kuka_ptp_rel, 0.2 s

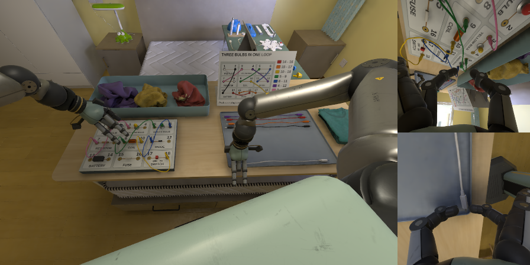R joints 88 56 -120 121 -65 -11 -14, 359 -275 20, -10 2 -99, -96 25 10, 18, tips 0 -18 129, 23 100 132, 0 17 131, -23 103 129. L joints 100 42 -114 85 -47 25 -29, 633 168 176, 10 -49 -86, 98 19 0, 23, tips 0 21 144, 23 -102 129, 0 -19 147, -23 -100 132. Torso joints 768. Base. Head -19 54. Camera 125 -23 685, 55 -19 -81, -32 -95 0

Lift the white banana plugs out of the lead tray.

R: PTP_REL {A1 -0.56, A2 -0.27, A3 -0.12, A4 -0.48, A5 0.49, A6 -0.33, A7 -0.40}
